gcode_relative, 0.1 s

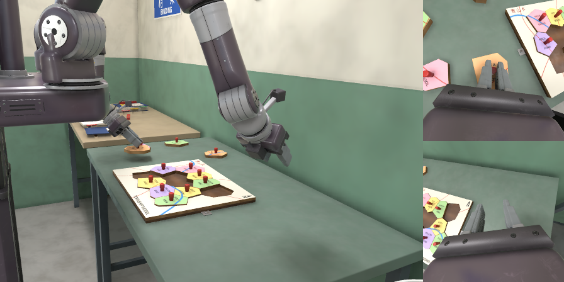R 471 -365 192, 70 33 -64, 43 -91 0, 42. L 337 338 68, 63 -37 -68, -50 -86 1, 13. Base. Camera -36 -1005 431, 45 86 -25, 89 -46 2

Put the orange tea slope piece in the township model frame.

T2 G91 G1 X2.5 Y-9.6 Z5.8 A0.1 B0.1 C0.6 S0.4
